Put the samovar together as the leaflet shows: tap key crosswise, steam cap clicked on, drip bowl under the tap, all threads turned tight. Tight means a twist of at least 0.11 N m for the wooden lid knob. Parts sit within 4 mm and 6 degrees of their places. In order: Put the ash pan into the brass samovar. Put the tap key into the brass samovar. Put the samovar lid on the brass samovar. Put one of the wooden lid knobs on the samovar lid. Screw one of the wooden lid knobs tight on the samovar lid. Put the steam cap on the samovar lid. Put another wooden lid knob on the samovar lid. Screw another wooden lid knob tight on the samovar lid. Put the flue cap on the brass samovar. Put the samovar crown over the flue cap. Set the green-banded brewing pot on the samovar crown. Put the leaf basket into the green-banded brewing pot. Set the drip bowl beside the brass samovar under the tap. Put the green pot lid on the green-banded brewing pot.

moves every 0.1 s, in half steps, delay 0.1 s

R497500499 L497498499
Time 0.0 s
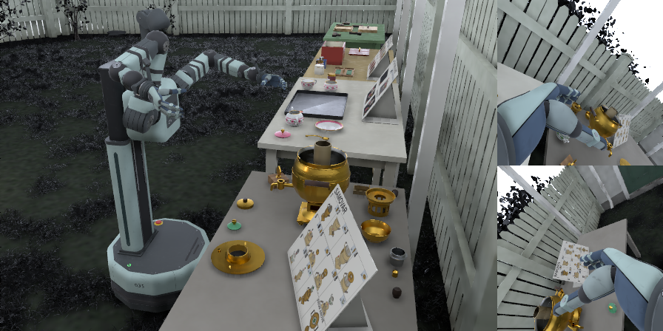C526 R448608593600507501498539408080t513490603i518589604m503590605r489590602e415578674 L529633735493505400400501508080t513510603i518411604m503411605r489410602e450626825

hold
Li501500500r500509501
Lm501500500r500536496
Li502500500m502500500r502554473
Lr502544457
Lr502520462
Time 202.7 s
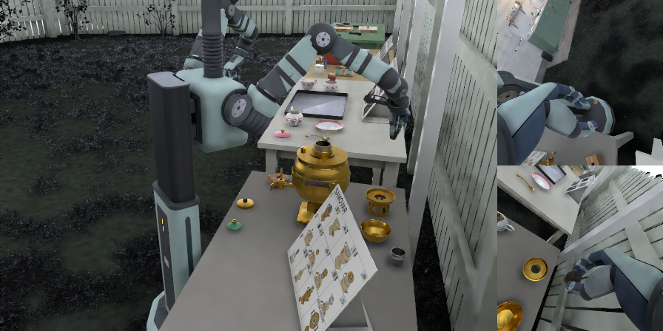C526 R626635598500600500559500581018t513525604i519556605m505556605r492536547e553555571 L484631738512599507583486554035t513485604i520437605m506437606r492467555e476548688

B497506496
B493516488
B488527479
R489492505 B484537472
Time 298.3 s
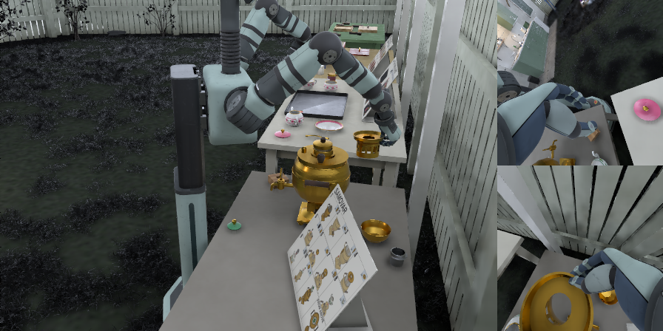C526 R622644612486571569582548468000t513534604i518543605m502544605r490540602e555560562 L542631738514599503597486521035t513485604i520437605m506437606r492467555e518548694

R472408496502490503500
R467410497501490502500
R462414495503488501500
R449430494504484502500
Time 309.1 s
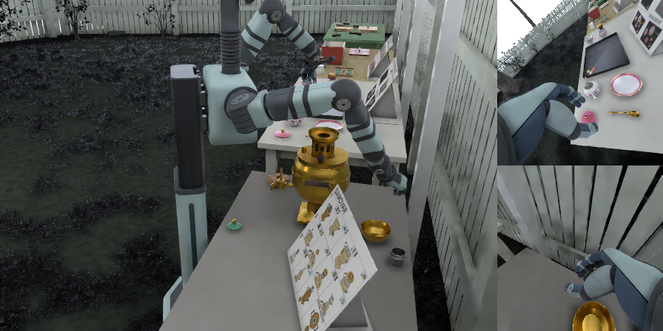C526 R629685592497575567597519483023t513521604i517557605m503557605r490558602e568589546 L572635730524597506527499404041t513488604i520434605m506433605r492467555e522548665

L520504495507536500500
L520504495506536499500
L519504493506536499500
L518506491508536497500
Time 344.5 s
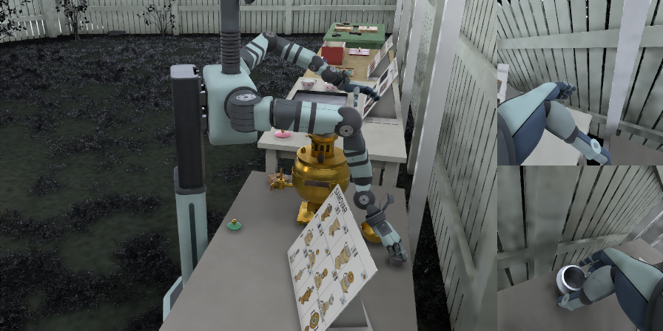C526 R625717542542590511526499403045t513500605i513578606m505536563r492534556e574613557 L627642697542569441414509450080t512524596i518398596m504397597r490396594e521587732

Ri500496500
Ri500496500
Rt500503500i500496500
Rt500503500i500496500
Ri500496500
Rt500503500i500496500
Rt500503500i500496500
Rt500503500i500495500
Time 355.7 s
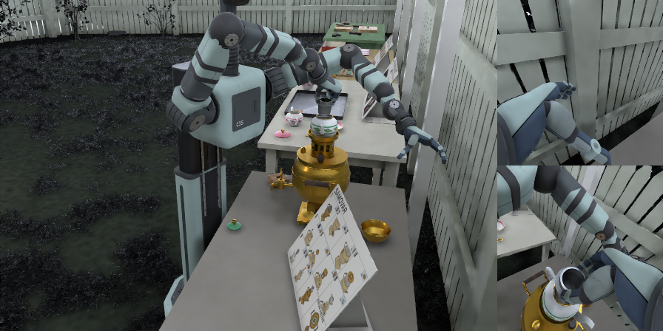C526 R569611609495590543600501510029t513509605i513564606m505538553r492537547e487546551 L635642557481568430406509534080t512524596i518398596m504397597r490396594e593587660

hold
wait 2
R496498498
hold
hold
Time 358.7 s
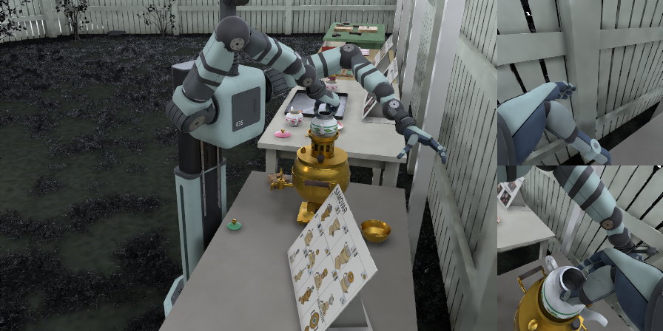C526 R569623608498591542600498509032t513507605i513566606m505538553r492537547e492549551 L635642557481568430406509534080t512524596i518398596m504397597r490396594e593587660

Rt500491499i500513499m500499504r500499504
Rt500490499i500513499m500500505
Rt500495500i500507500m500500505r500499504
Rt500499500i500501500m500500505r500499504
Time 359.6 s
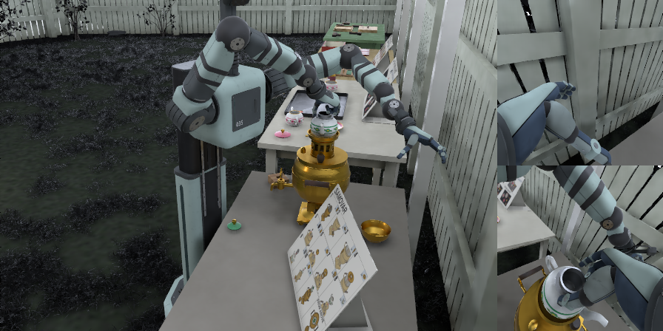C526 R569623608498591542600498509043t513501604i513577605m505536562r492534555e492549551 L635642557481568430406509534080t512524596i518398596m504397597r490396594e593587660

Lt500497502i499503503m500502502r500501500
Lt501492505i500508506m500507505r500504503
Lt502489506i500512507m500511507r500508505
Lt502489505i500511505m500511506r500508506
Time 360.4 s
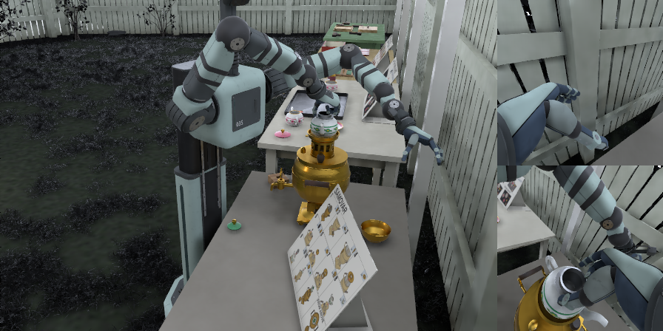C526 R569623608498591542600498509043t513501604i513577605m505537562r492534556e492549551 L635642557481568430406509534080t514510603i518411604m504410605r490408602e593587660

hold
Lt499500500
hold
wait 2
R496488498 L496518509501500502500t500494501i500505501m500503500r500502500
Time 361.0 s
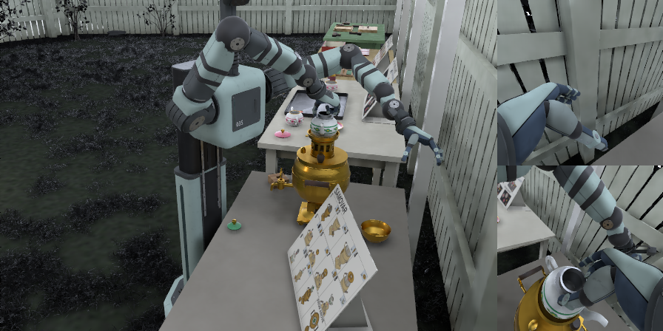C526 R569623608498591542600498509043t513501604i513577605m505537562r492534556e492549551 L635642557481568430406509534080t513511603i518411604m504410605r490410602e593587660

R497474495 L494540518501498506500t500491501i500509501m500506500r500505500
R498454485 L494562528501498509500t500488501i500511501m500509501r500508500
R500436477 L492576533502498511500t500489500i500511500m500510500r500510500
R498422482 L492584536502496511500t500489500i500511500m500511500r500510500
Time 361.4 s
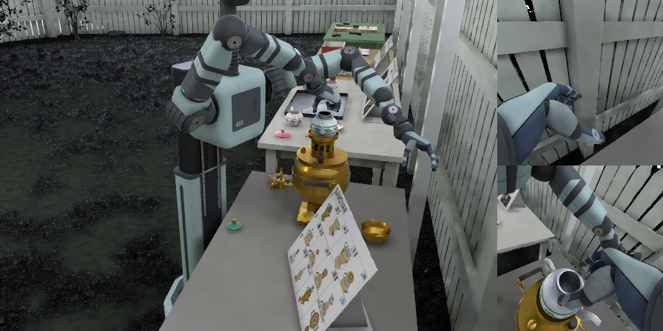C526 R569617607498591542600498509043t513501604i513577605m505537562r492534556e489547550 L634650560479568430406505533072t513502604i518420605m504415605r490415602e594590662

R497416492 L492584536502496511500t500489500i500511500m500511500r500511500
R497414499 L493584538502496511500t500489500i500511500m499511500r500511500
R498418501 L495584538502496511500t500488500i500511500m499511500r500511500
R497430499 L493584538503498512500t500496500i500505500m500511500r500511500
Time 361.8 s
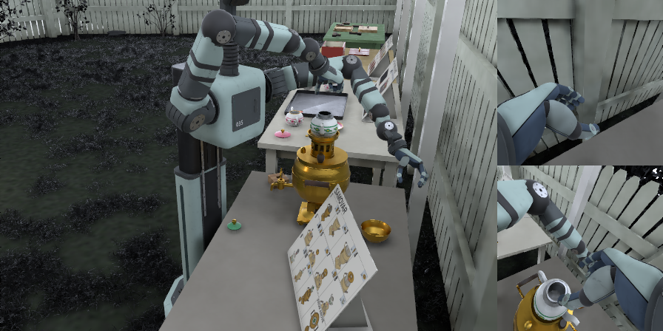C526 R569598605498591542600498509043t513501604i513577605m505537562r492534556e481543551 L633671569475567430405496530041t513487604i518435605m503431605r490431602e596601664

R499448498 L493584535503498512500t500497500i500504500m500505500r500505500
R498472497 L493584535502496511500t500498500m500505500r500505500
R497490499 L492584536504496510500t500497500
L493584538504496510500t500493499i500504500
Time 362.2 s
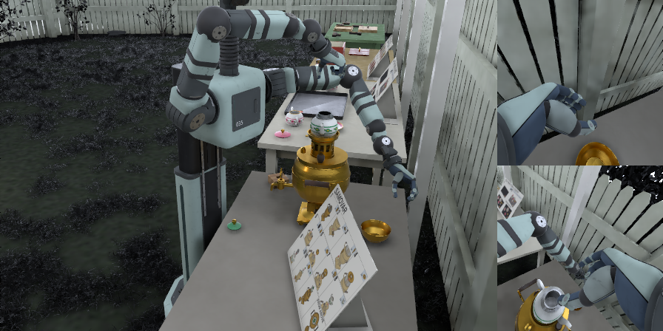C526 R569589605498591542600498509043t513501604i513577605m505537562r492534556e479543552 L632690577471566431405487528029t513482605i518441605m503440605r490439602e597610663

L493580535502496511500t499500500i500501500e499554494
L495566529501498509500t500496500i500502500m500502500
L496550524501498506500t500501500i500499500m500501500
L496526512t500501500i500499500
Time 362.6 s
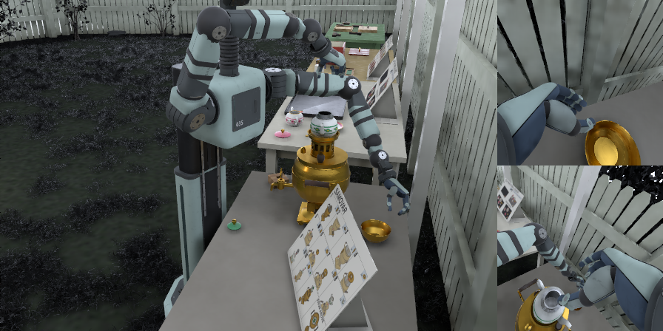C526 R569589605498591542600498509043t513501604i513577605m505537562r492534556e479543552 L632705583467565432405480526024t513479604i518443605m503441605r490441602e596618662

Lm500499500
L497496499500500500500i500499500
hold
L496500498
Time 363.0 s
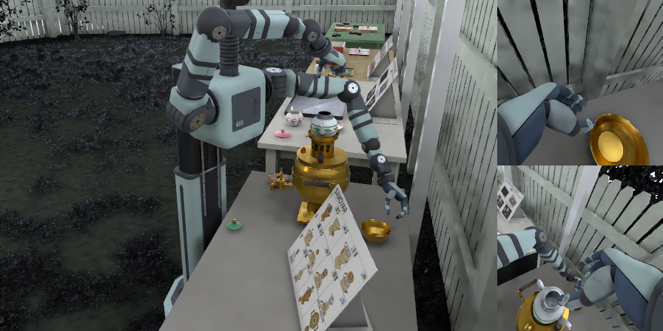C526 R569589605498591542600498509043t513501604i513577605m505537562r492534556e479543552 L631709585467565432406478525025t513480604i518442605m503441605r490441602e596620662

L495506492
L491514482
L488522472
L484530467
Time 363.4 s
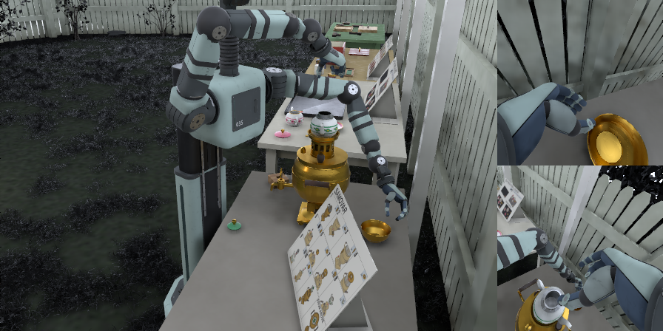C526 R569589605498591542600498509043t513501604i513577605m505537562r492534556e479543552 L631710583467565432406478525026t513480604i518441605m503441605r490441602e596622660

L484530470
L487526475
L491520482
L493516488
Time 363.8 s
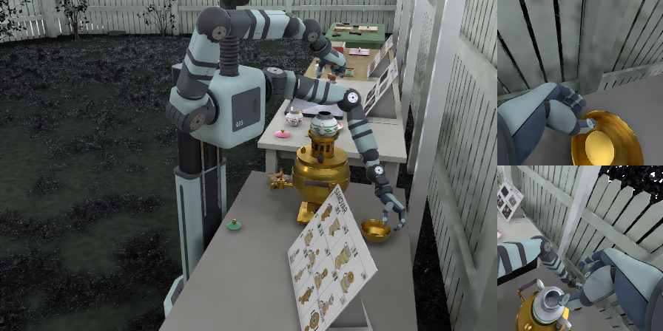C526 R569589605498591542600498509043t513501604i513577605m505537562r492534556e479543552 L628717576467565432406478525026t513480604i518441605m503441605r490441602e595627653

L493512493
L494508494
L496504498
hold
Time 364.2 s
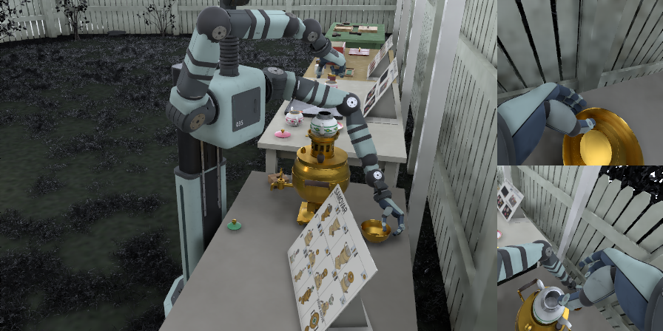C526 R569589605498591542600498509043t513501604i513577605m505537562r492534556e479543552 L627720574467565432406478525026t513480604i518441605m503441605r490441602e595630650

hold
Lt500499500i500501500m500501500r500502500
Lt500495500i500505500m500505500r500505500
hold
Lt500496500i500505500m500505500r500505500
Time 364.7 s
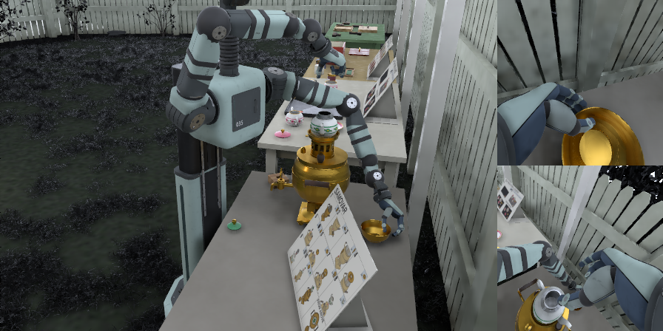C526 R569589605498591542600498509043t513501604i513577605m505537562r492534556e479543552 L627720574467565432406478525021t513477604i518444605m503444605r490444602e595630650

Lt500496500i500505500m500505500r500505500
Lt500496500i500505500m500505500r500505500
Lt500496500i500505500m500505500r500505500
Lt500496500i500505500m500505500r500505500
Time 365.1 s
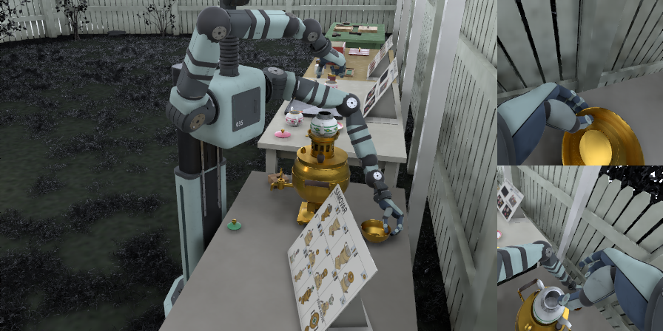C526 R569589605498591542600498509043t513501604i513577605m505537562r492534556e479543552 L627720574467565432406478525009t513472604i518451605m503451605r490450602e595630650

Lt500496500i500505500m500505500r500505500
Lt500496500i500506500m500505500r500505500
Lt500496500m500505500r500505500
Lt500495498i500504498m500501499r500505500
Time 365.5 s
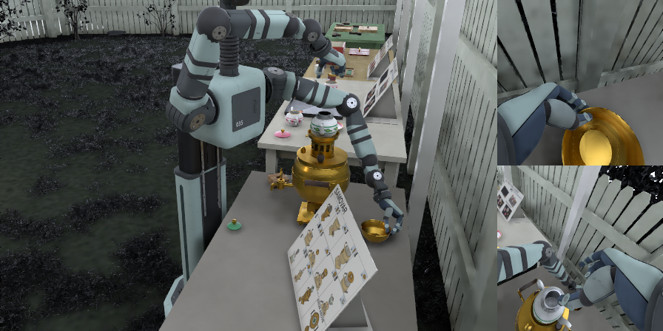C526 R569589605498591542600498509043t513501604i513577605m505537562r492534556e479543552 L627720574467565432406478525001t513469605i518455606m503455606r490456602e595630650

Lt502484493i499509495m501504497r500504500
Lt503474486i499514492m501507495
Lt504472485i498516492m501508495r501505497
L497490499t504474486r501506497
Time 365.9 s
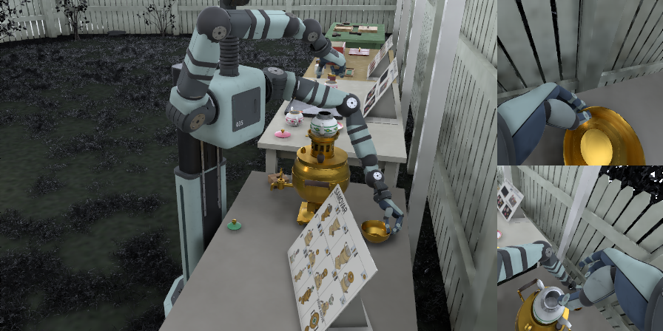C526 R569589605498591542600498509043t513501604i513577605m505537562r492534556e479543552 L627720574467565432406478525000t513466603i516456605m504456605r490459603e594630650

L497482499i500517492
L497474499t503474486m500508496r500503498
L497470499
L497472499
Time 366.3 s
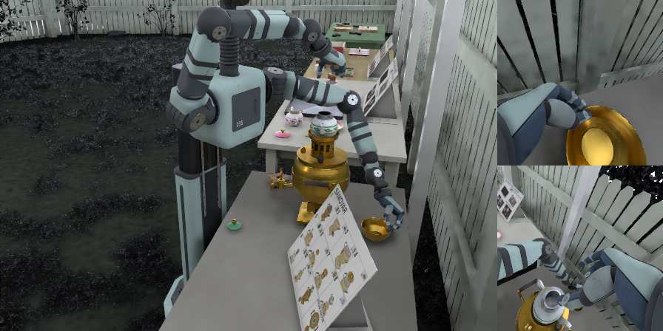C526 R569589605498591542600498509043t513501604i513577605m505537562r492534556e479543552 L627717574467565432406479525000t514466604i518457605m504457604r489461602e595628651

L498478501
hold
hold
L497496499
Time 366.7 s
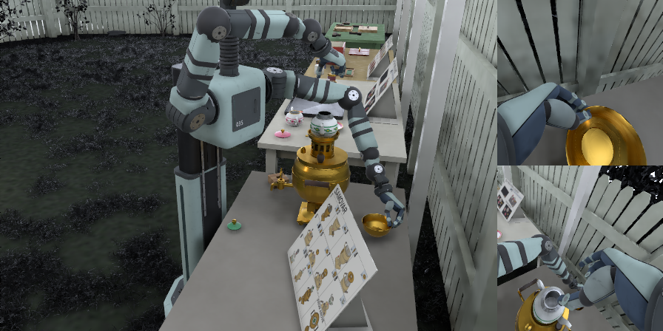C526 R569589605498591542600498509043t513501604i513577605m505537562r492534556e479543552 L627714574467565432406478525000t513466604i518457605m504457604r489461601e596624653

hold
L497492499
L497476499
L498456501
L498430501
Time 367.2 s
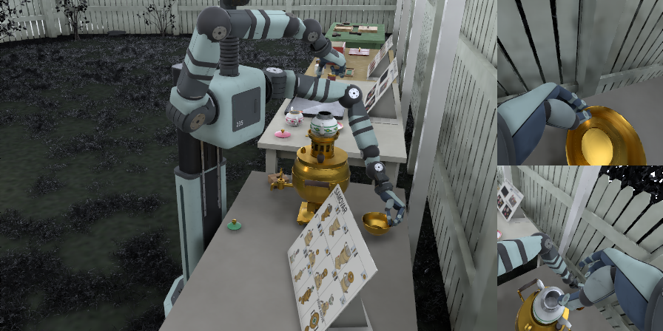C526 R569589605498591542600498509043t513501604i513577605m505537562r492534556e479543552 L627710574467565431406479525000t513466604i518457605m504457604r489461601e596623654

L497414499498500501500
L497406499e500446538
L497406499
L497406499
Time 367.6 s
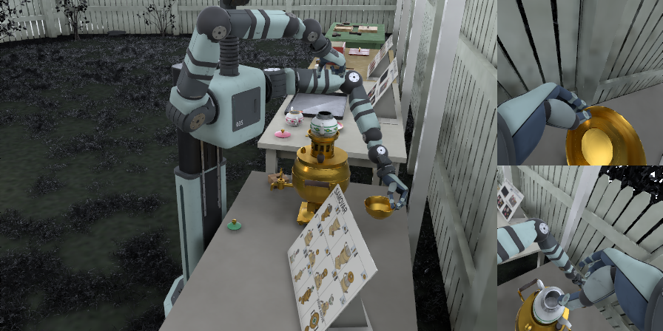C526 R569589605498591542600498509043t513501604i513577605m505537562r492534556e479542552 L627690574467564431406479525000t513466604i518457605m504457604r489461601e597608663

L497408499
L497408499
L497406499
L497406499
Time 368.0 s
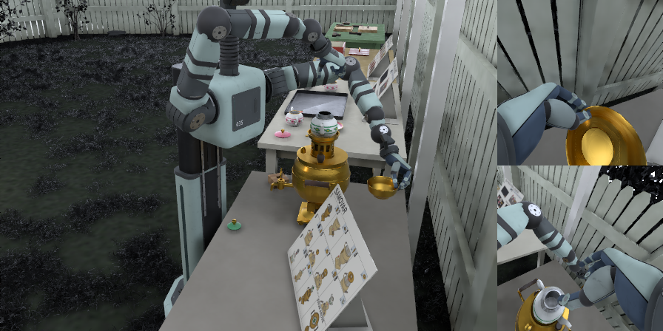C526 R569589605498591542600498509043t513501604i513577605m505537562r492534556e479542552 L627673574467564431406478525000t513466604i518457605m504457604r489461601e595600668

L497406499
L497406499
L496408498e486468516
L498408497e487472513
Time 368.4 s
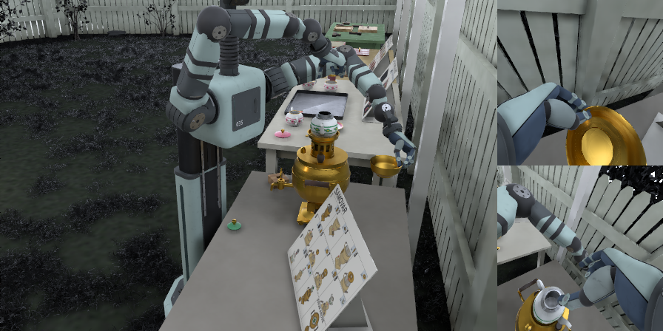C526 R569589605498591542600498509043t513501604i513577605m505537562r492534556e479542552 L627650574467564431406479525000t513466604i518457605m504457604r489461601e591589674

L497410499e486468508
L497422499
L497442499
L497468499
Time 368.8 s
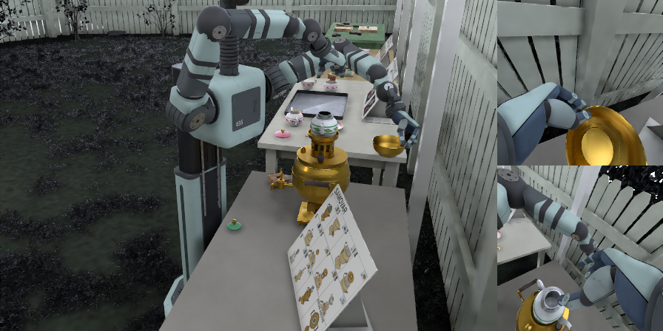C526 R569589605498591542600498509043t513501604i513577605m505537562r492534556e479542552 L627636574467564431406478525000t513466604i518457605m504457604r489461601e589584676

hold
hold
hold
hold
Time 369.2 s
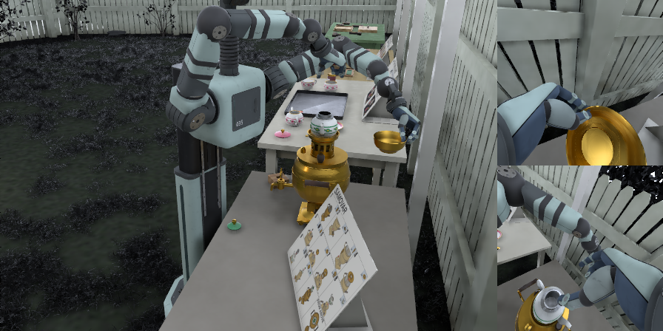C526 R569589605498591542600498509043t513501604i513577605m505537562r492534556e479542552 L627633574467564431406478525000t513466604i518457605m504457604r489461601e588583676

hold
Lt502474486i498517491r501503499
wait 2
R496496500 L497494499
R496484500e503488498 L497482499e501486497
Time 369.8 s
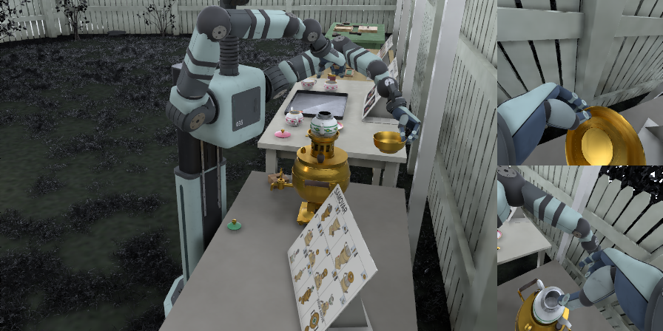C526 R569589605498591542600498509043t513501604i513577605m505537562r492534556e479542552 L627633574467565431406478525000t513466604i519457605m504457604r489461602e588583676

R494466499e503470498 L494466499e501470497
R494454499e503460498 L494452499e501458497
R496446500e503458501 L496444500e499454498
R497448499e504458502 L497446499e499454498
